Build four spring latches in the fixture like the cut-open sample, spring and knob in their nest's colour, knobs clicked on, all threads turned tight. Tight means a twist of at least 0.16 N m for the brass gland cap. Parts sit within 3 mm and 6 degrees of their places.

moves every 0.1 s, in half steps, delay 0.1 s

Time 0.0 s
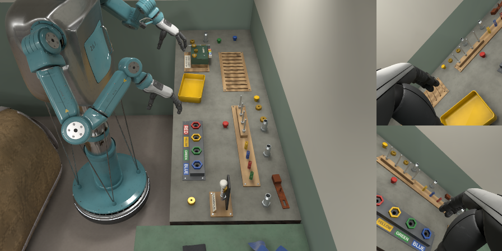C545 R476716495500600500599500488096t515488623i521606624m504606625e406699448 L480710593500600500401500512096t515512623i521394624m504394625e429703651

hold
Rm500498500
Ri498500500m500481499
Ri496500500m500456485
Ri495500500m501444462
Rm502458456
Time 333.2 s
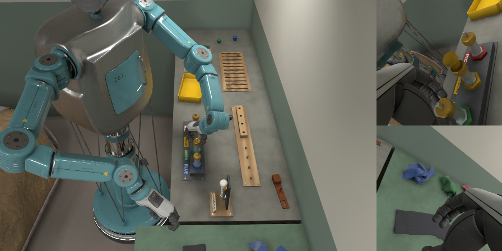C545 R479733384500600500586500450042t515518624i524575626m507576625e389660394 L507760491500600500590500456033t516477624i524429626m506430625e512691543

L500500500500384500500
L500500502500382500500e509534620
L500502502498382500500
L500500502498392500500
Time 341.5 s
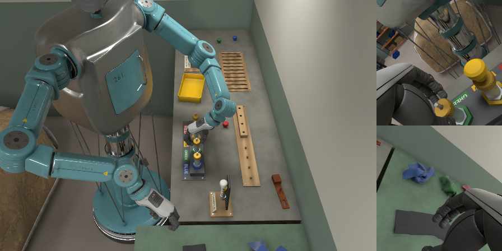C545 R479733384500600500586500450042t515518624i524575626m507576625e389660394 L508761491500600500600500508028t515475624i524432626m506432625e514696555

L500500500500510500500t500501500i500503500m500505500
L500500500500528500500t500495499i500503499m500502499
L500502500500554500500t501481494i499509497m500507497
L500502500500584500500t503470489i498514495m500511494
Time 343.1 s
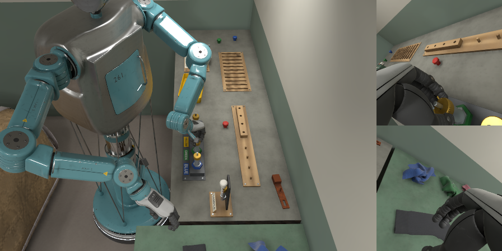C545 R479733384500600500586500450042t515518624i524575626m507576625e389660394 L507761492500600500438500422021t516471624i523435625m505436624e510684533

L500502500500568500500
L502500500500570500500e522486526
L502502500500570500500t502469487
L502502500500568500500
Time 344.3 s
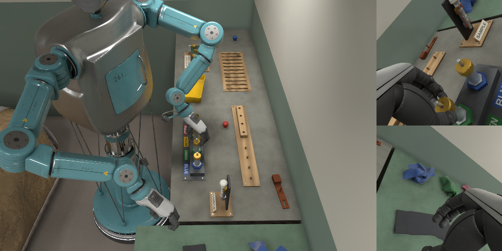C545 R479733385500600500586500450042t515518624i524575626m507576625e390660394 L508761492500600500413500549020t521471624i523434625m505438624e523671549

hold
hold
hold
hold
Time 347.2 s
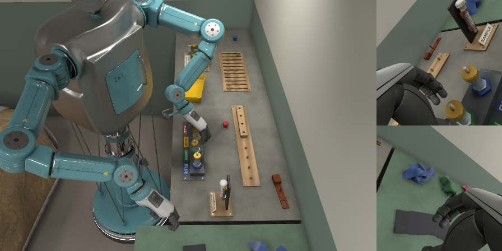C545 R479733384500600500586500450042t515518624i524575626m507576625e389660394 L508755492500600500410499543039t516481624i525426626m506428625e524668549

L532414520500476500500t499499500m500498500
L547426530500466500500
L553442536500462500500
L553454534500462500500
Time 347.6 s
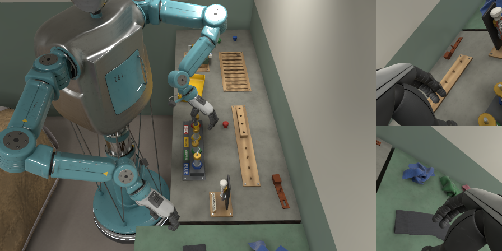C545 R479733384500600500586500450042t515518624i524575626m507576625e389660394 L517737497500600500402500522042t515482624i524425626m506425625e527655558

L553462534502462500500
L553466534502462500500
L553468534500460500500
L551472534500460500500
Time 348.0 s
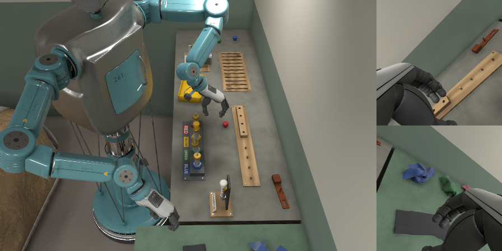C545 R479733384500600500586500450042t515518624i524575626m507576625e389660394 L526730503499600500400499498042t515482624i524425626m506425625e528652563

L551474534500462500500
L549476530502466500500
L538480523502472500500
L525488516500480498500
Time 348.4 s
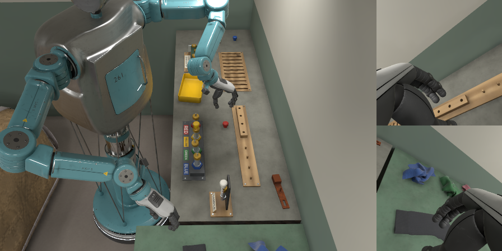C545 R479733384500600500586500450042t515518624i524575626m507576625e389660394 L537724511499600500405499470042t515482624i524425626m506425625e528649569

L513494509
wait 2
L500500500
hold
L486506477491504509500
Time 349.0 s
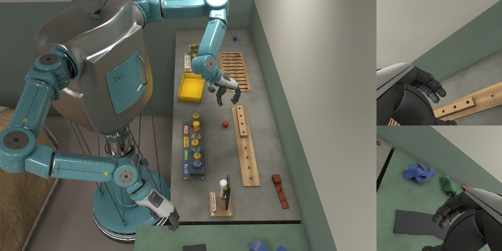C545 R479733384500600500586500450042t515518624i524575626m507576625e389660394 L539724512500600499406500466042t515482624i524425626m506425625e528649570

L463518439470512522500
L443520408452518532500
L434510401447520534500e501528512
L430496403447520536500e501524514
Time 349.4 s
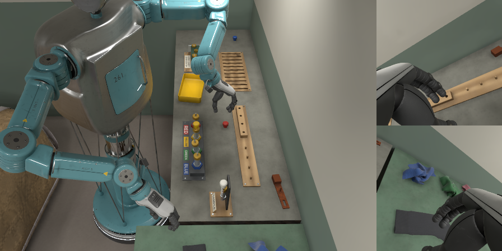C545 R479733384500600500586500450042t515518624i524575626m507576625e389660394 L532726500486597482405482475042t515482624i524425626m506425625e529652570

L430482405445518534500
L433468411445516534500
L435454417444516532500
L440442424442516533500
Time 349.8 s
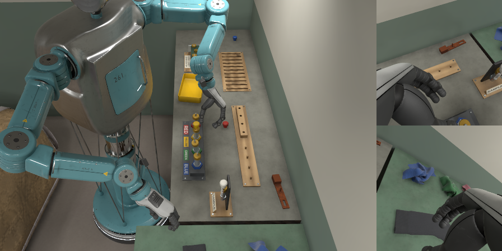C545 R479733384500600500586500450042t515518624i524575626m507576625e389660394 L517722480460578452411454499042t515482624i524425626m506425625e529658572

L442432430442514531500
L449420440442514531500
L454412449442514529500e495524514
L463404463442512527500
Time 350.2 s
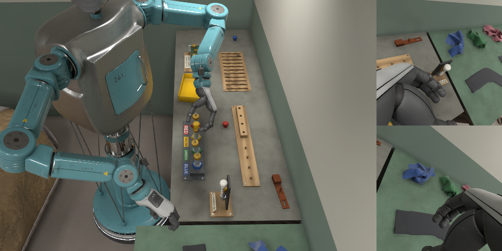C545 R479733384500600500586500450042t515518624i524575626m507576625e389660394 L504707464440544433425441529042t515482624i524425626m506425625e528665575

L470398472442510527500
L477396484442510527500
L483392493442510527500
L491390507442508525500
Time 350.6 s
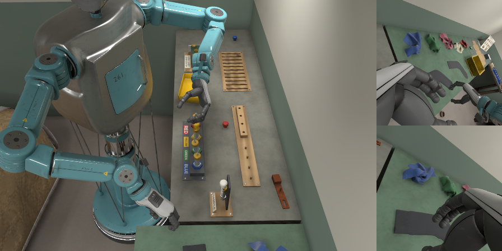C545 R479733384500600500586500450042t515518624i524575626m507576625e390659394 L497685458430502429439446558042t515482624i524425626m506425625e527670578

L497388518442506523500
L503390532441506521500e495514516
L507392542441506521500
L512400553443506520500
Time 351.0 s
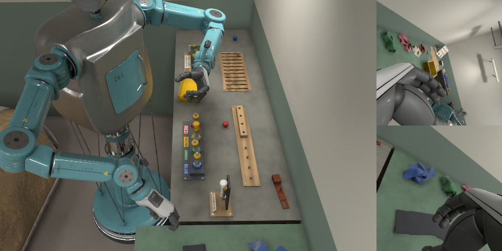C545 R479733384500600500586500450042t515518624i524575626m507576625e390660394 L496660462430463440450466580042t515482624i524425626m506425625e526673581

L517404563441504519500
L522410575441504517500
L525418584441502517500
L542432577452506530500
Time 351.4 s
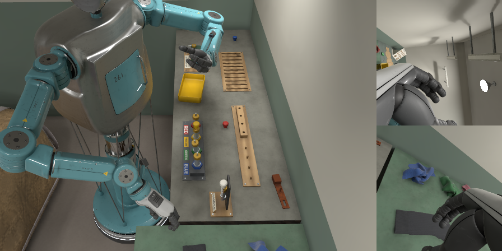C545 R479733384500600500586500450042t515518624i524575626m507576625e389660394 L499639475435434464455495589042t515482624i524425626m506425625e524677585

L573450558468512557500
L596466545482520574500
L605480540484524581500
L610492542482524582500
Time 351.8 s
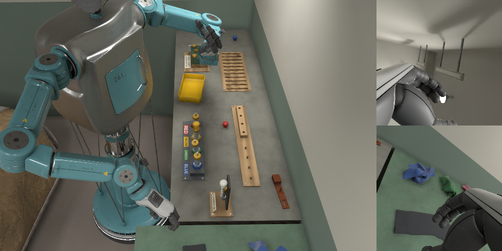C545 R479733384500600500586500450042t515518624i524575626m507576625e389660394 L514627490461409487461503592042t515482624i524425626m506425625e522682588

L612506541480524580500e489516515
L610518544478522578500e489514517
L608530544476520578500e487518517
L602542544472518578500e487518515
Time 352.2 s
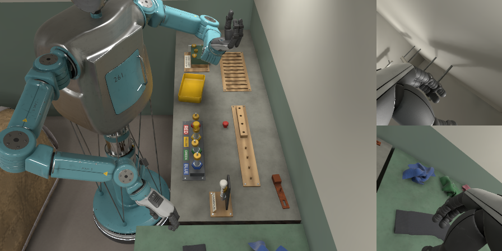C545 R479733384500600500586500450042t515518624i524575626m507576625e389660394 L539626499516401502477499597042t515482624i524425626m506425625e520685591

L598554542470516577500
L590564543468514575500
L584572542468512575500
L574580542466510573500
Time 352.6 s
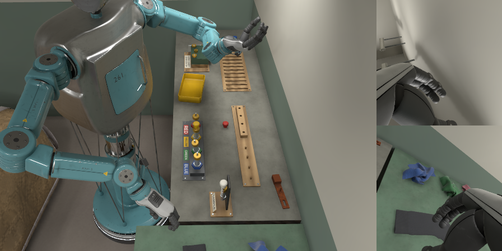C545 R479733384500600500586500450042t515518624i524575626m507576625e389660394 L561638509565426516487510599042t515482624i524425626m506425625e517689595

L563588541464508573500e487510517
L553594538461506571500e487508517
L543598537461502571500
L531602536463500571500
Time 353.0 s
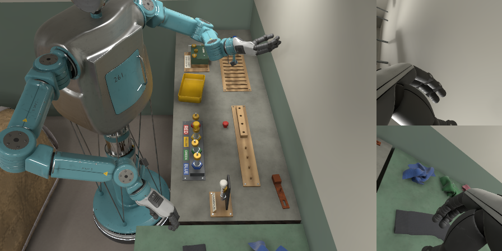C545 R479733384500600500586500450042t515518624i524575626m507576625e389659394 L576658518593474524483528595042t515482624i524425626m506425625e514691598

L519602533463498569500
L504602530463496567500
L494602529463492567500
L484598525463490569500e489508515
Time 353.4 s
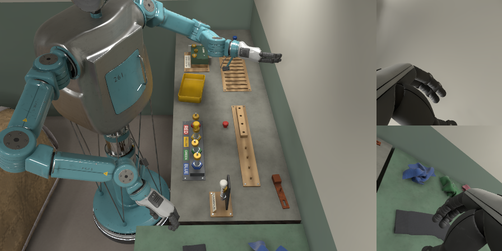C545 R479733384500600500586500450042t515518624i524575626m507576625e390659394 L581681525593528525465540585042t515482624i524425626m506425625e510694601

L474596524465488569500e489506515
L464590521467486567500e487508513
L453584520469484567500
L445576516471484566500
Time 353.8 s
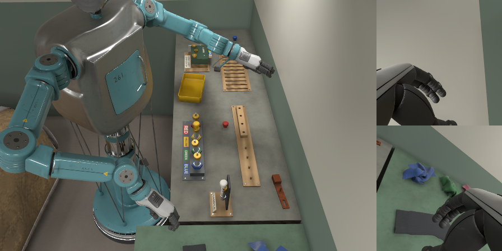C545 R479733384500600500586500450042t515518624i524575626m507576625e389660394 L575703529566573519440536571042t515482624i524425626m506425625e507696605

L437568515473482564500
L431560513475482564500
L425552512477480566500
L439536509484484551500
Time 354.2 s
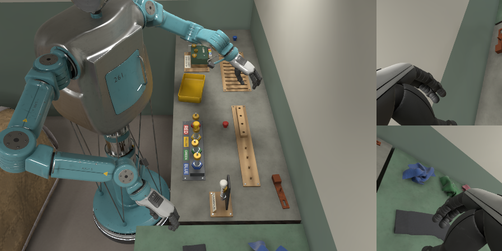C545 R479733384500600500586500450042t515518624i524575626m507576625e389660394 L560718532523597507419515557042t515482624i524425626m506425625e504699607

L466518505492492527500
hold
hold
hold
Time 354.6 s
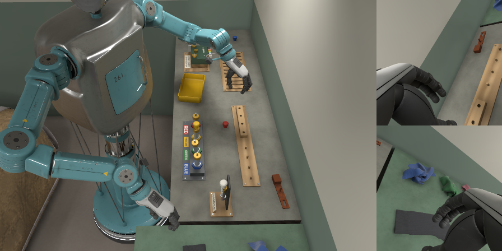C545 R479733384500600500586500450042t515518624i524575626m507576625e389660394 L551723533500600500413500550042t515482624i524425626m506425625e502701608

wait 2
B497506500
B491516500
B484528500
B478538500
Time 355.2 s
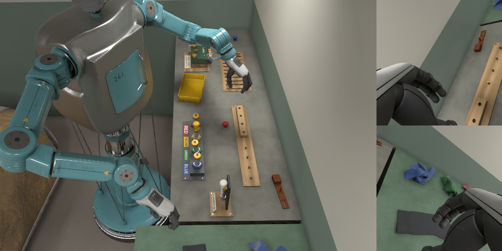C545 R479734387500600501586500450042t515518624i524575626m507576625e390660397 L551723536500600501413499550042t515482624i524425626m506425625e502701611

B473546500
B470552500
B469554500
B469554500
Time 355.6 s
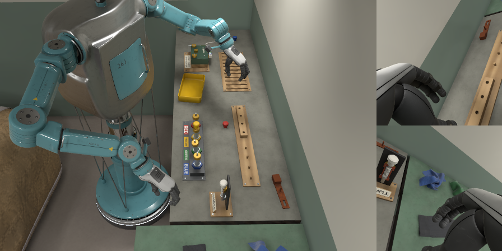C545 R479733409500600500586500450042t515518624i524575626m507576625e390660419 L551723558500600501413500550042t515482624i524425626m506425625e502701633

B470552500
B473547499
B478539499
B483529500
